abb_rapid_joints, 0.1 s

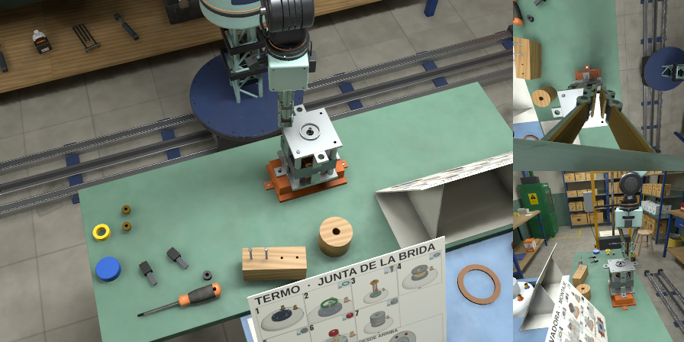R joints 7 38 108 0 34 -82, 759 -95 221, 0 0 -100, -97 26 0, 8. Torso joints 235. Base. Camera 1534 -377 1286, -52 14 -85, 30 95 -3
MoveAbsJ [7.3,38.3,108.1,-0.3,33.7,-81.9], vmax, fine, tool0;
g_MoveTo 7.6;
Set_torso [234.7];
Set_base [0.0,0.0,0.0];

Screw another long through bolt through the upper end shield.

MoveAbsJ [7.4,38.3,108.0,0.6,33.6,-61.2], vmax, fine, tool0;
g_MoveTo 0.0;
Set_base [0.0,0.1,0.0];
